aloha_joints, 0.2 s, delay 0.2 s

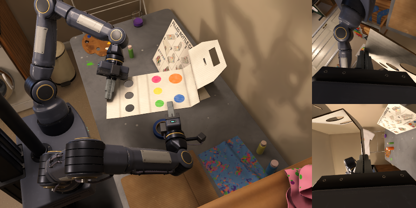R joints 21 27 2 98 72 80 -42, 510 -161 445, 28 96 0, 3 -1 -100, 1. L joints 20 30 53 101 20 73 119, 316 -29 454, -50 -71 -50, 84 -25 -48, 1. Torso joints 590. Base. Camera 298 -717 1250, 17 58 -80, 93 -37 -8
[0.341, 0.525, 0.930, 1.757, 0.350, 1.267, 2.078, 0.01, 0.375, 0.472, 0.034, 1.712, 1.256, 1.401, -0.727, 0.01, 0.590, 0.000, 0.000, 0.000]

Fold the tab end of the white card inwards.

[0.427, 0.408, 1.000, 1.861, 0.357, 1.133, 1.861, 0.00, 0.381, 0.480, 0.036, 1.706, 1.254, 1.414, -0.750, 0.00, 0.590, 0.000, 0.000, 0.000]
